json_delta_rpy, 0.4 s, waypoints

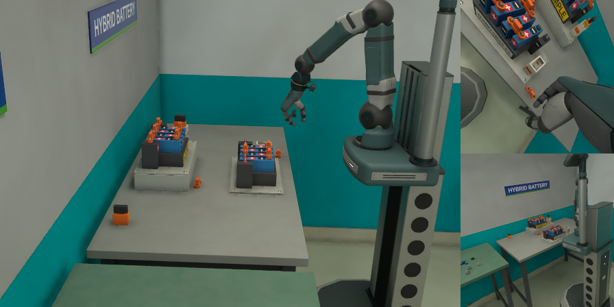R 285 -265 158, -46 -17 -87, 89 -7 -45, 12, tips 15 28 124, 15 66 125, 7 44 75. Base. Camera 647 1834 798, -4 -94 -35, -100 4 3

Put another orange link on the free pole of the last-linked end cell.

{"arm": {"position": {"x": 0.9, "y": 0.5, "z": -0.1}, "rotation": {"roll": -0.1, "pitch": 0.0, "yaw": -0.1}, "thumb": {"thumb_x": 0.1, "thumb_y": -0.1, "thumb_z": 0.0}, "index": {"index_x": -0.2, "index_y": -0.2, "index_z": 0.0}, "middle": {"middle_x": -0.1, "middle_y": 0.1, "middle_z": 0.2}}, "base": {"forward": 0.0, "left": 0.0, "turn_left": -3.8}}
